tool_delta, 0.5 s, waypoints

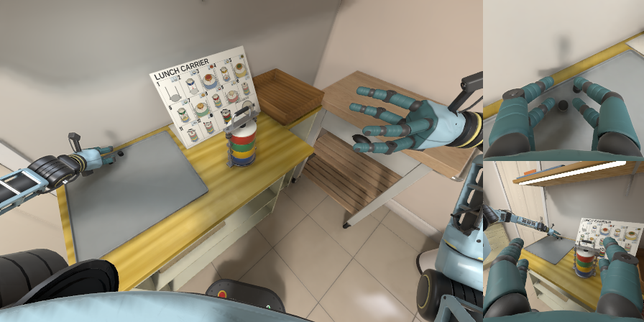R 228 213 274, -95 7 32, 32 3 95, 112, tips 19 -66 131, 19 66 131, -19 66 131, -19 -66 131. L -519 515 446, -10 59 80, 99 0 12, 28, tips 19 22 131, 19 -22 131, -19 -21 131, -19 22 131. Base. Camera 567, 0 78 62, 100 0 0

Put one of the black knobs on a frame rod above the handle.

R500500500500500500500 L484500511500500500501t500500500i500500500m500500500r500500500 B500500500
